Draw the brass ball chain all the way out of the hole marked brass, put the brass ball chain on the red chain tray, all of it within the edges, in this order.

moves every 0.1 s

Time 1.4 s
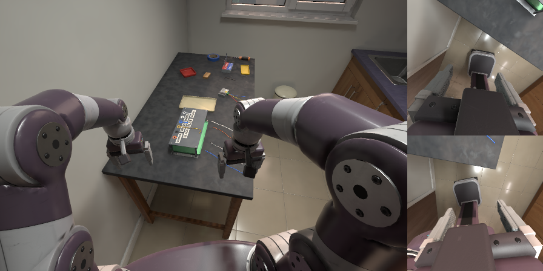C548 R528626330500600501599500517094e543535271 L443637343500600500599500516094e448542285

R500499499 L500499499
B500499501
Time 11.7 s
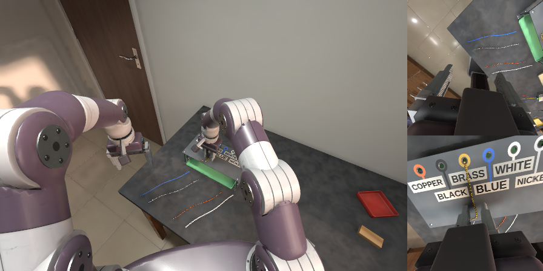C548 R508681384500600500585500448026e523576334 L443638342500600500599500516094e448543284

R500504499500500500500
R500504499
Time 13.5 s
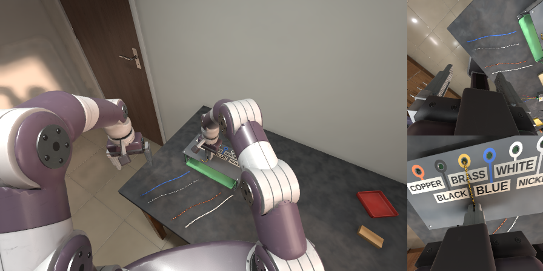C548 R508682384500600501585500448003e523577335 L443638342500600500599500516094e448543284

R503488503502500501500
R505483506503500501500
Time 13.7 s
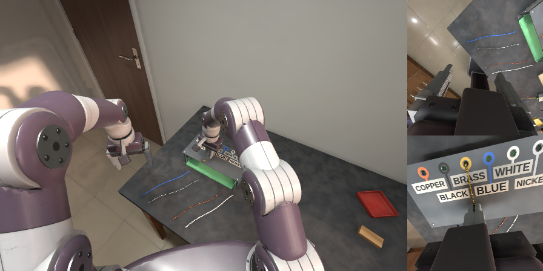C548 R509679385499600502585502448003e524576334 L443638342500600500599500516094e448543284

R507476509504500501500
R508471512505500501500
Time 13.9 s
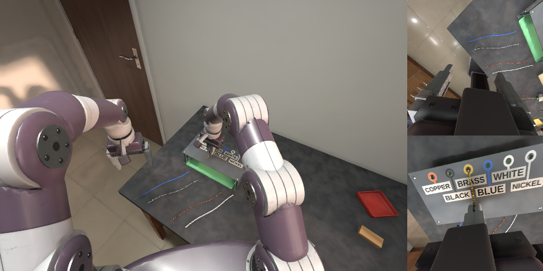C548 R510673388498600506585504448003e525573333 L443638342500600500599500516094e448543284

R510465516507500501500
R511461518508500501500
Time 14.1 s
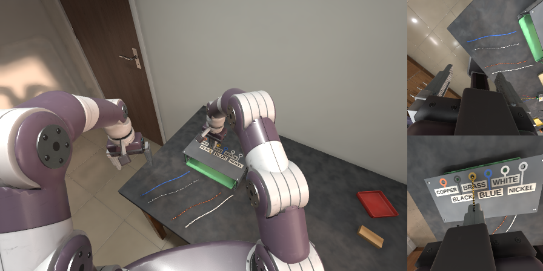C548 R512666391497599511585508448003e527569331 L443638342500600500599500516094e448543284

R511457517509500501500
R510456515509500501500
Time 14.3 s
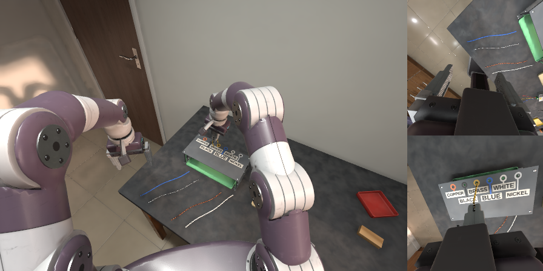C548 R514659394497599516585511449003e529564328 L443638342500600500599500516094e448543284

R511456511509500501500
R512458507509500501500
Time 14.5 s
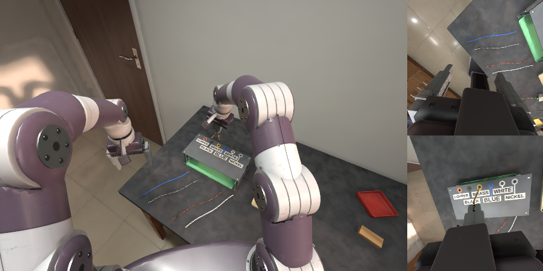C548 R517647397495597524585517450003e532560325 L443638342500600500599500516094e448543284

R516463501507501500500
R521469495506501500500
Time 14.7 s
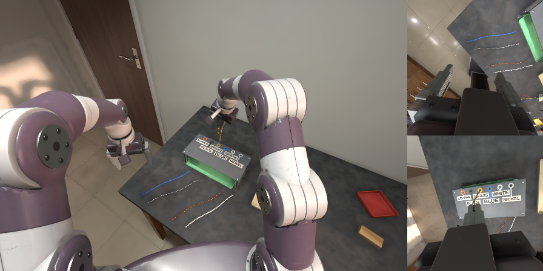C548 R521640397496595529584519450003e534555320 L443638342500600500599500516094e448543284

R528476490504500499500
R535482486502500498500
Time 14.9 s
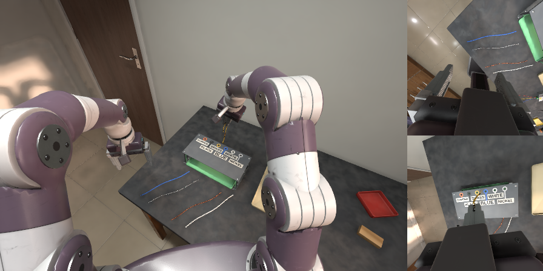C548 R525636396496595532585520451003e537551316 L443638342500600500599500516094e448543284

R542489483500501497500
R548495480499501496500
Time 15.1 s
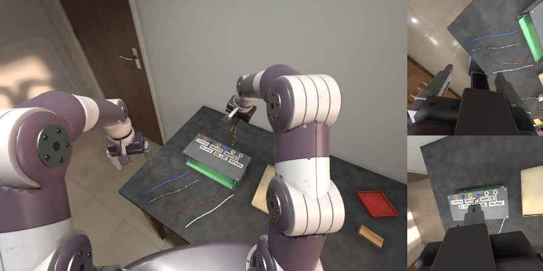C548 R534633393497594533585519451003e540548312 L443638342500600500599500516094e448543285

R551499478498501495500
R552500478498501495500
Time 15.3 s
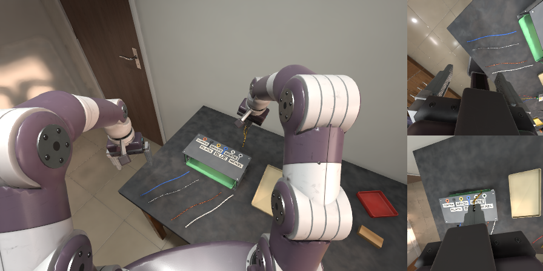C548 R547633387501595532585516450003e544546309 L443638342500600500599500516094e448543285

R553500478498501495500
R553500478498501495500
